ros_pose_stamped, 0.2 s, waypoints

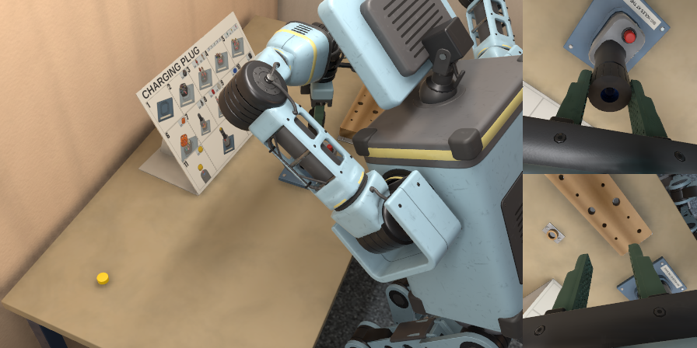R 395 -255 227, 0 -1 -100, -97 23 0, 40. L 393 -1 184, 1 0 -100, -64 77 0, 39. Base. Camera -183 931 1091, 44 -55 -71, -78 -63 0
right_pose: {position: {x: 0.3951, y: -0.2552, z: 0.2270}, orientation: {x: 0.620, y: -0.785, z: 0.002, w: 0.003}}
right_gripper: {position: 0.0400}
left_pose: {position: {x: 0.3935, y: -0.0010, z: 0.1841}, orientation: {x: -0.341, y: 0.940, z: 0.000, w: 0.003}}
left_gripper: {position: 0.0387}
base: {forward: 0.0000, left: 0.0000, turn_left: 0.000}

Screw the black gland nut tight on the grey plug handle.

right_pose: {position: {x: 0.3951, y: -0.2556, z: 0.2270}, orientation: {x: 0.620, y: -0.785, z: 0.002, w: 0.003}}
left_pose: {position: {x: 0.3935, y: -0.0012, z: 0.1841}, orientation: {x: -0.099, y: 0.995, z: 0.003, w: 0.002}}
left_gripper: {position: 0.0287}
